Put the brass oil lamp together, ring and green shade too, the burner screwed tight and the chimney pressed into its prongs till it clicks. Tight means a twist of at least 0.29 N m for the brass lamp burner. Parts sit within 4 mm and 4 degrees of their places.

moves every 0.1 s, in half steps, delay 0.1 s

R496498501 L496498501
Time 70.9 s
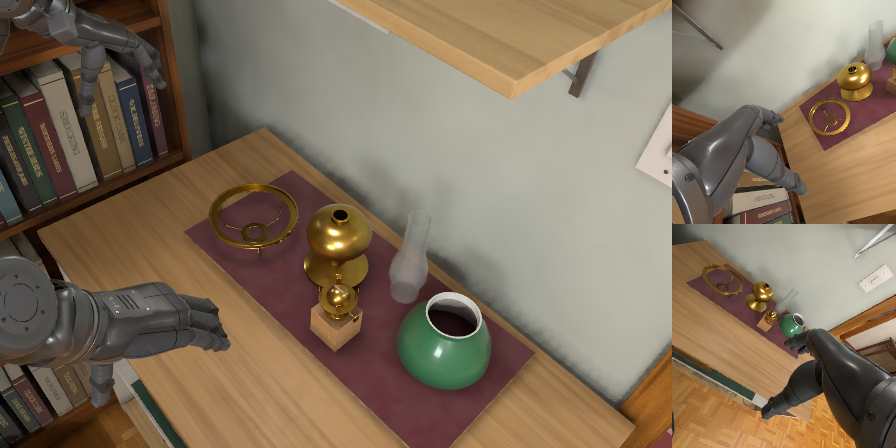C547 R459635330500600500572500569096t515488623i521606624m504606625r487607622l472604602e431584234 L427627434500600500428500431096t515512623i521394624m504394625r487393622l472396602e358637422

hold
Ri501500500r500489501l500498501
R497496499i502500500m501500500r500458494l502476507
Ri502500500m502500500r502437467l506446496
Rm502500500r503450448l507440468
Rl505463455 L497498499
Rl501489465
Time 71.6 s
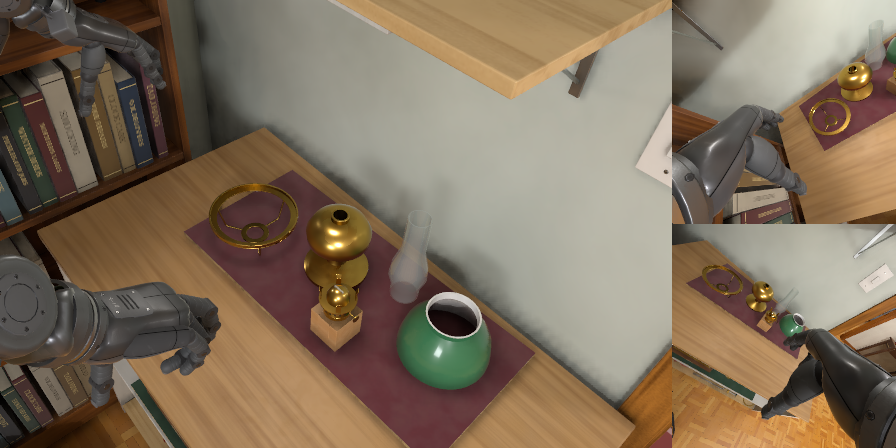C547 R459635329500600500572500569096t515488623i523605624m506606625r490540580l478541586e431585234 L427627434500600500428500431096t515512623i521394624m504394625r487393622l472396602e358637422

Rl500500486
Rr500501495l500501494
B502497504
Rr500500498 B508488516
R500500500r500500499 L500498500 B516476531
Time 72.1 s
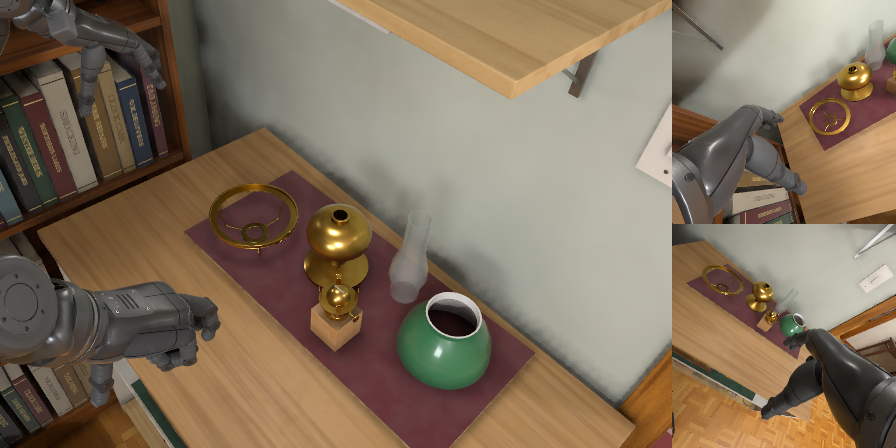C547 R459635330500600500572500570096t515488623i523606624m506606625r490540567l479539560e435585235 L427627434500600500428500430096t515512623i521394624m504394625r487393622l472396602e358637421

B523466545
B529458556
B534453563
B536450567
B536450567
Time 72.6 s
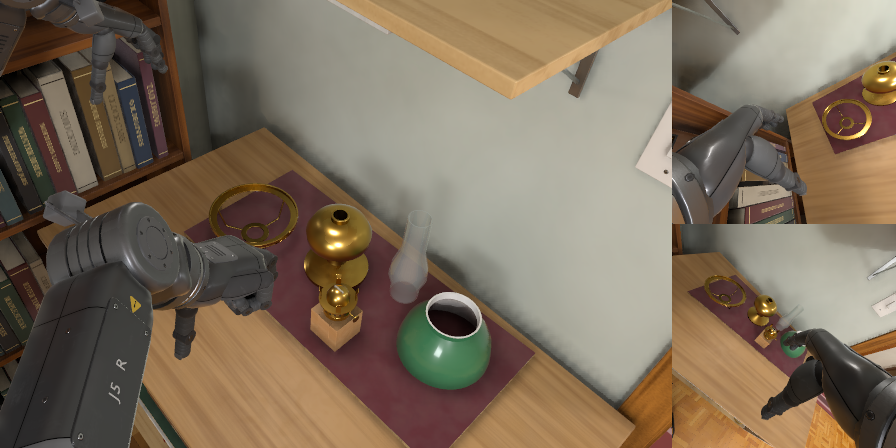C547 R482635353500600500555500584096t515488623i523606624m506606625r490540566l479539560e476585254 L428627447500600500445500416096t515512623i521394624m504394625r487393622l472396602e363637420

B533454562
B528461553
B521470541
B513480527
B506491513
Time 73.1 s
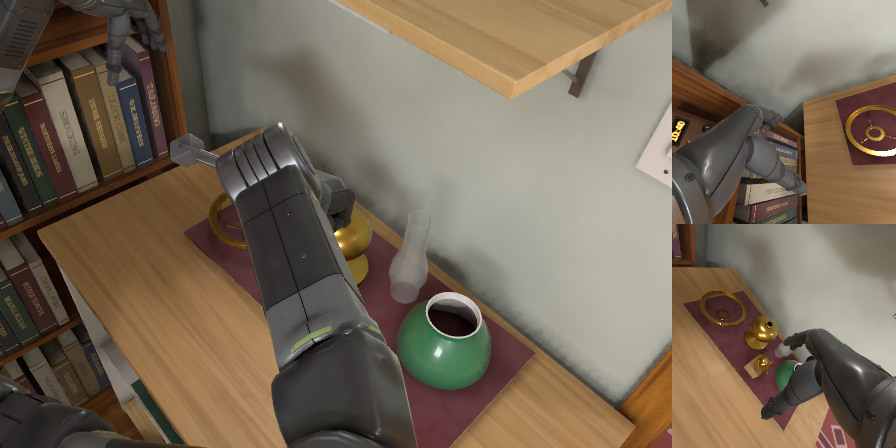C547 R496636376499600500539501592096t515488623i523606624m506606625r490540566l479539560e508584277 L426627459499600500461499408096t515512623i521394624m504394625r487393622l472396602e366637420

hold
hold
hold
hold
hold
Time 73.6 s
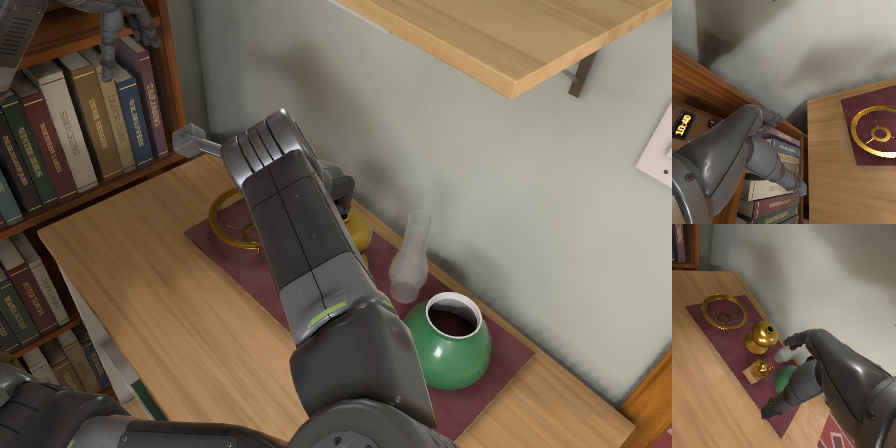C547 R496635377500600500538500592096t515488623i523606624m506606625r490540566l479539560e509585278 L425627459500600500462500408096t515512623i521394624m504394625r487393622l472396602e366637420

hold
hold
hold
hold
hold
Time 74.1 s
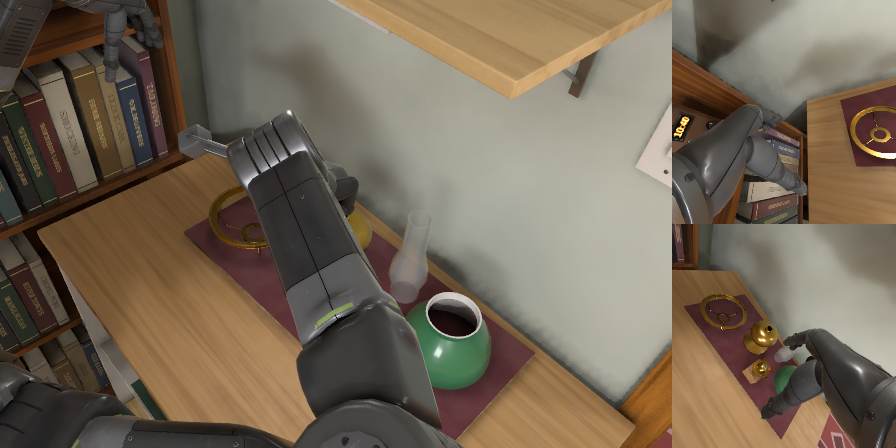C547 R496635377500600500538500592096t515488623i523606624m506606625r490540566l479539560e509585278 L425627459500600500462500408096t515512623i521394624m504394625r487393622l472396602e366637420

R502508499504496501500t500505501i500492501m500495500
R504522499510492499500t500510501i500486501m500489500
R506540498518488498500t500511501i501486501m500488500
R506550500525484499500t500513500i501489500m500488500
R503548503525482499500t500512500i500496500m500488500
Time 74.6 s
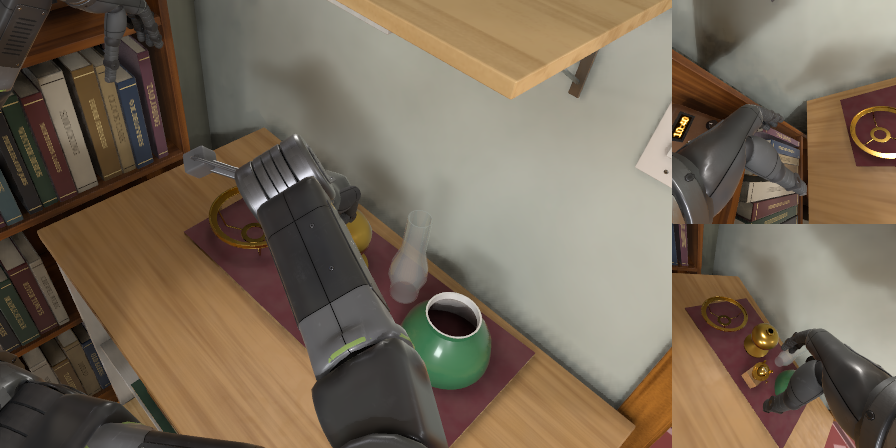C547 R498643377499599512530489595075t515501624i524589626m506593625r490540566l479539560e515601273 L425627459500600500462500408096t515512623i521394624m504394625r487393622l472396602e367637420

R500538508523484499500t500505500i500496500m500495500e522614483
R497534511520486498500t500504500i500497500m500495500e504558478
R495538516520486498500t500508500i500496500r500500499l500500499e492508482
R494544521520484498500t499500500i500501500m500499500r500501500l501500500e493490483
R489550531513488500500t499500500i500500499m500499500e512546519
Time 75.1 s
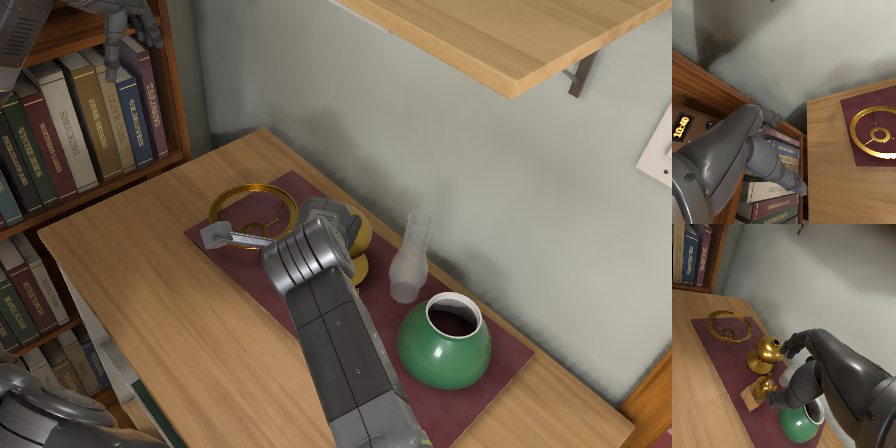C547 R498653381497596529518472594058t515511624i524584626m506585625r490540566l478539559e517615268 L425627459500600500462500408096t515512623i521394624m504394625r487393622l472396602e366637420

R486556548500494500500t500498500i500500499
R481554567491500499500i500499500e530670608
R472548578487502498500e513658630
R462538587487502498500r500499500
R456532593487502498500
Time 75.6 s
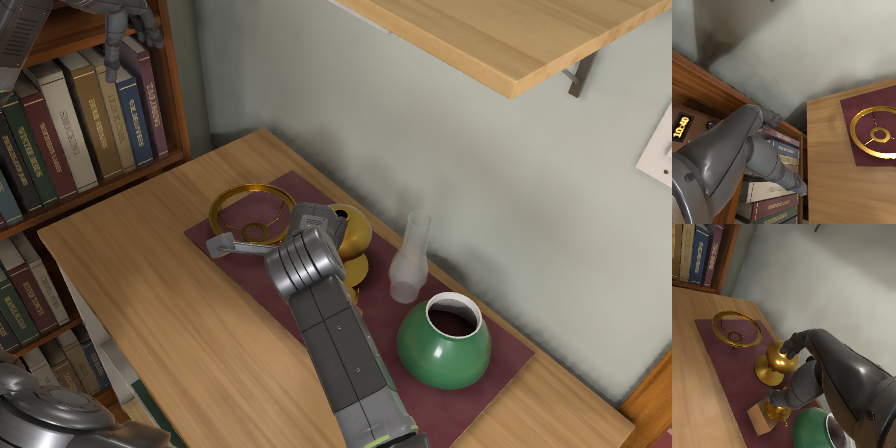C547 R493667397496596526514475596060t515509624i524584625m506584625r490541566l479539560e521650295 L426627459499600500462500408096t515512623i521394624m504394625r487393622l472396602e367637420

R452528595487500498500
R454526594487500498500
R456528595489502497500
R456528595491502497500
R456532593491502499500
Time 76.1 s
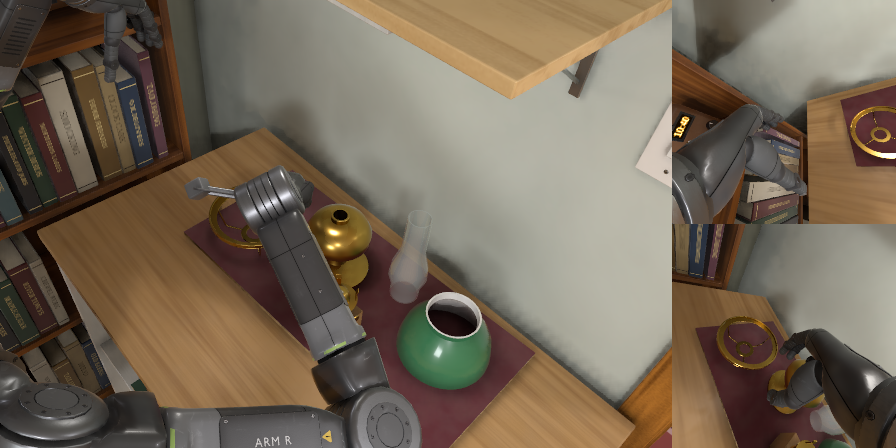C547 R480676425498599513514487598060t515509624i524584625m506584625r490540566l479539560e511662330 L425627459500600500462500408096t515512623i521394624m504394625r487393622l472396602e367637420

R458536593491502499500
R462538585489502499500
R466540573489500497500
R476538551489500497500
R487532527491502499500
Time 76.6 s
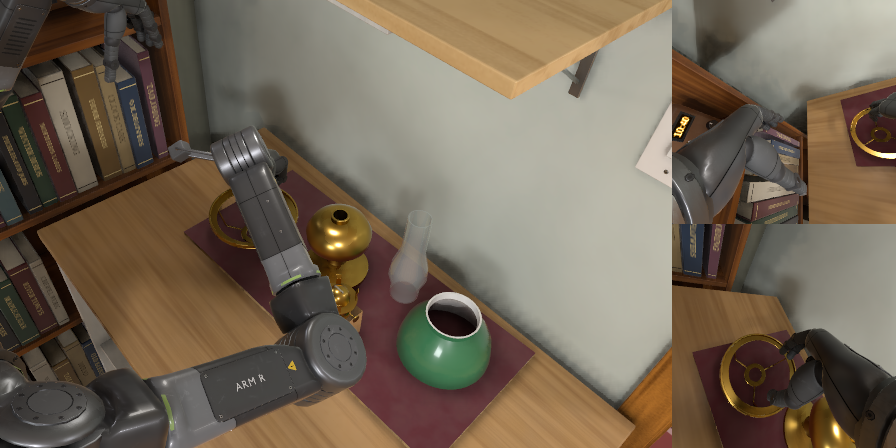C547 R471686444500600503515497599060t515509624i524584625m506584625r490540566l479539560e497663351 L425627459500600500462500408096t515512623i521394624m504394625r487393622l472396602e367637420

R497520509
R501508502
hold
hold
hold
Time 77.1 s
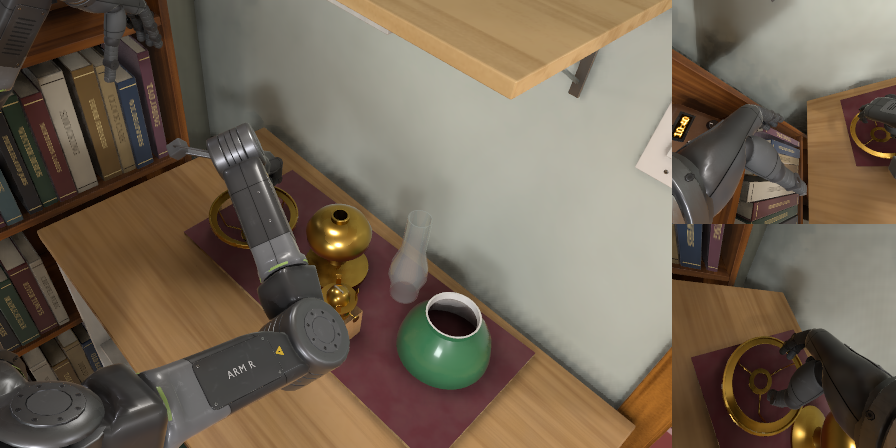C547 R470690446500600500516500599060t515509624i524584625m506584625r490540566l479539560e496663352 L425627459500600500462500408096t515512623i521394624m504394625r487393622l472396602e367637420

hold
hold
R499496496
hold
R497496499
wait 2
R501504496
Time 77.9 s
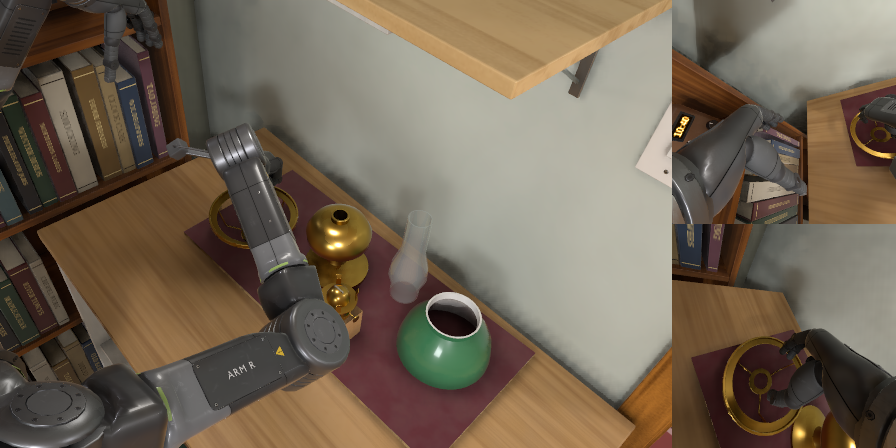C547 R470689446500600500516500599060t515509624i524584625m506584625r490540566l479539560e496663352 L425627459500600500462500408096t515512623i521394624m504394625r487393622l472396602e367637420

R500516494
R500536494498500501500
R501550496
R501556497e498518488
R499554498
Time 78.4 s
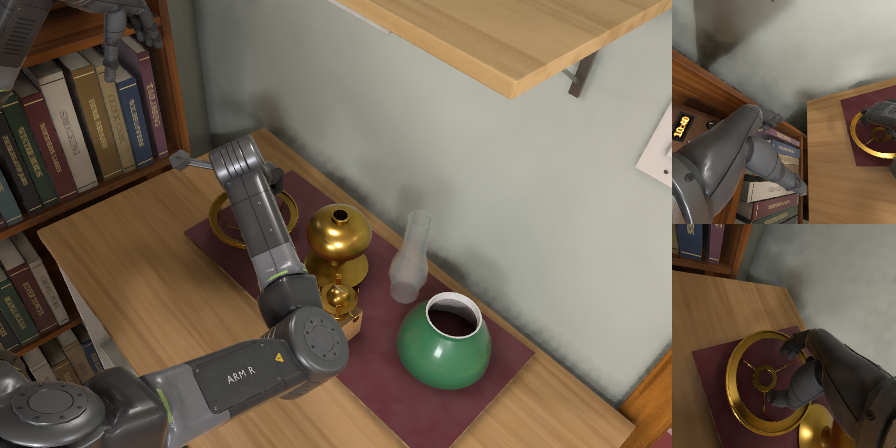C547 R470698445500600499515501599060t515509624i524584625m506584625r490540566l479539560e495667349 L425627459500600500462500408096t515512623i521394624m504394625r487393622l472396602e367637420

R499542498
R497532499
R497522499
R497516499
R499508498
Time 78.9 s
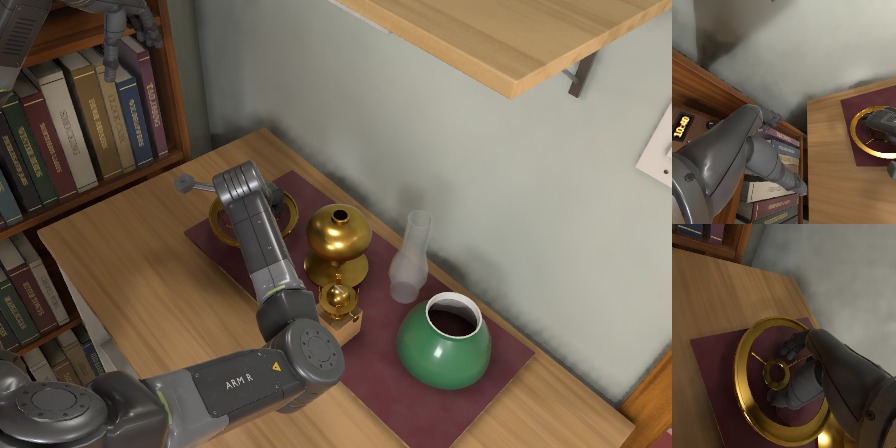C547 R470708445500600499515501599060t515509624i524584625m506584625r490540566l479539560e494670348 L425627459500600500462500408096t515512623i521394624m504394625r487393622l472396602e367637420

hold
hold
R499498498t500505500i500494500m500494500
R499496498t500511500i500489500m500489500
R499494498t500512500i500488500m500488500
Rt500511500i500488500m500488500
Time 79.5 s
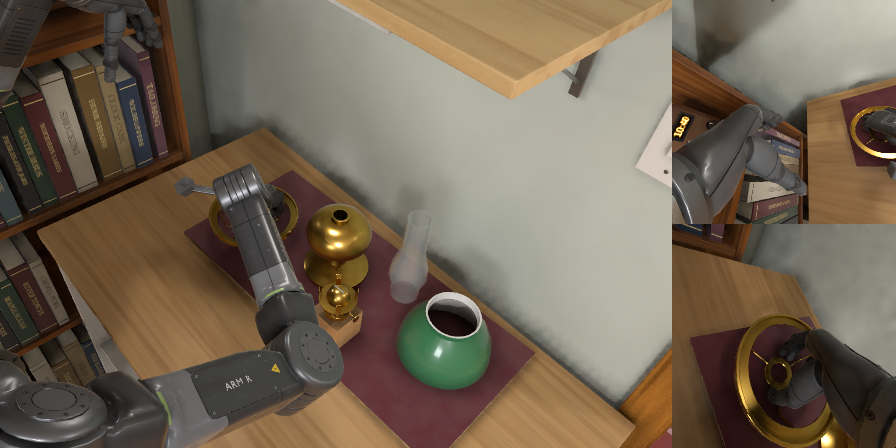C547 R470708445500600499516501599042t515518625i524575625m506575625r490540566l479539560e494671348 L425627459500600500462500408096t515512623i521394624m504394625r487393622l472396602e367637420

Rt500499500i500497500m500499500
Rt501504499i499499500m500498499r500501498l500500499
Rt501506498i499500499m500498498l500500498
Rt501511498i499495499m500493498r500500497l500500498
Rt501512498i500494499m500492498r500500497l500500498
Rt501513498m500491498l500501498
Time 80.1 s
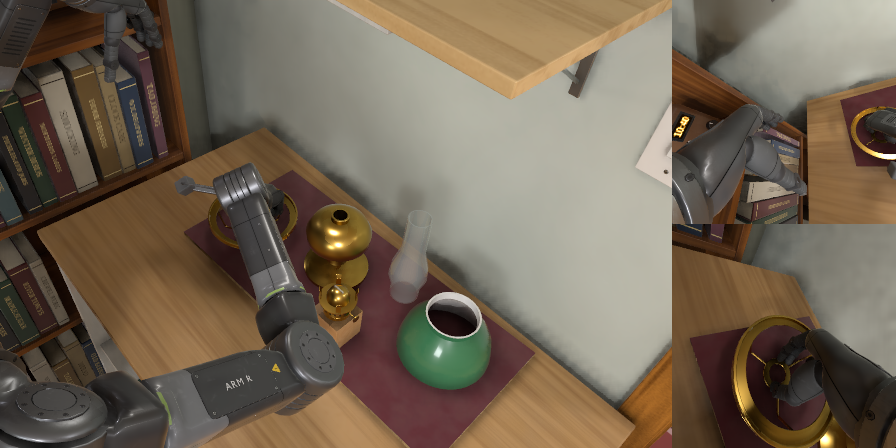C547 R470708445500600499516501599035t515521624i523569625m506573625r490540564l479539558e494670348 L425627459500600500462500408096t515512623i521394624m504394625r487393622l472396602e367637420

R497496499t501514497i500494499m500491498
R497486499t501516497m500491498r499501499
R499468498t501517496i499493498m500490497l500500499
R501438497504502499500t501518496r500501499
R505414494506506498500
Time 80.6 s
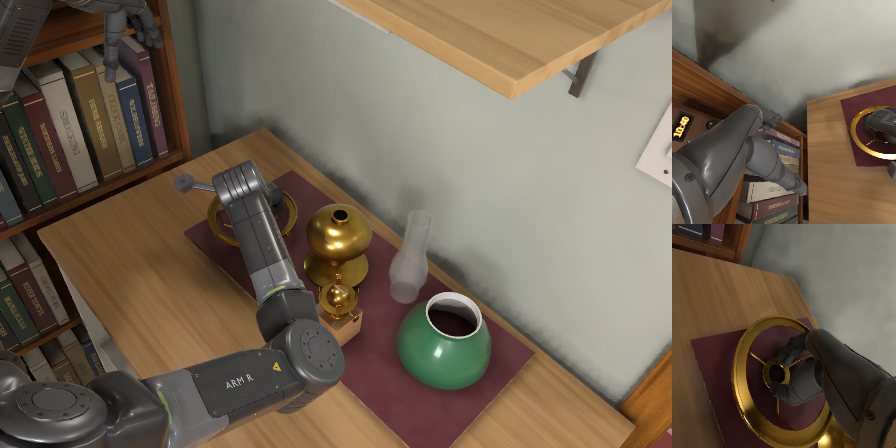C547 R470704445500600500516500599035t515521624i524569625m506573626r490541562l479540556e495669348 L425627459500600500462500408096t515512623i521394624m504394625r487393622l472396602e367637420

R515398489508508498500t501520495i499492498m500488496r500500499
R528392483508510498500t501521495i499491498l500500499e529458497
R542396474508512498500t502523494
R556404466510512497500t502524494i498490498m499487496r500500499
R572420457510510497500
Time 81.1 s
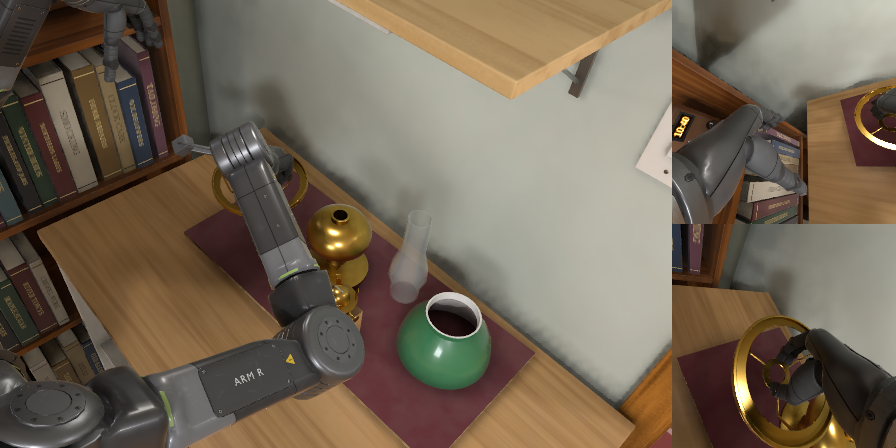C547 R478678441503600507524493597035t515521624i524569625m507573626r490541560l478540555e503659346 L425627459500600500462500408096t515512623i521394624m504394625r487393622l472396602e367637420

R583436451508510498500t502526493i498489497m499486495
R590448447506510498500t502527492i499488496m500485495l501501499
R592460446506508498500
R583484451508510498500t503529491i499487496m500484494r500501499
R570506457510512497500t503530490i498487496
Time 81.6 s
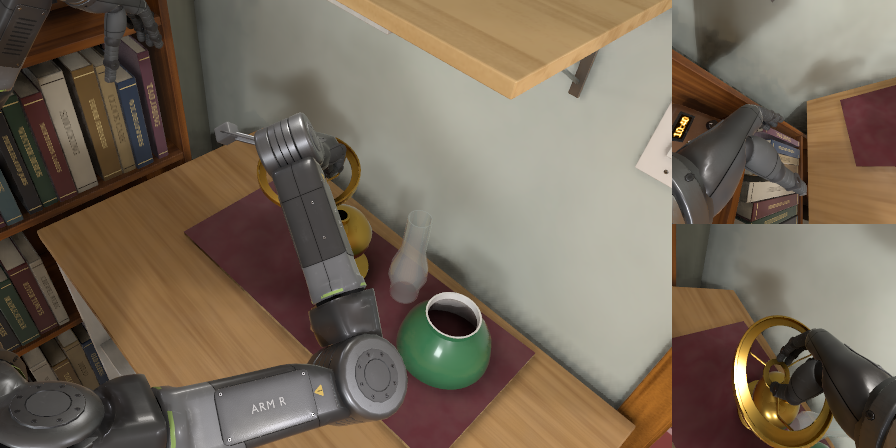C547 R502664429505599514532485593034t515521625i524568625m506572626r490541560l479541554e514655330 L425627459500600500462500408096t515512623i521394624m504394625r487393622l472396602e367637420

R542520472508508498500t503531490i498486496m499483494
R515524489504504499500t503532489r500500499l500500499e506506473
R499516498t503533488i498485495m500482493
Rt503534488m500482493
Rt503535487i498484495
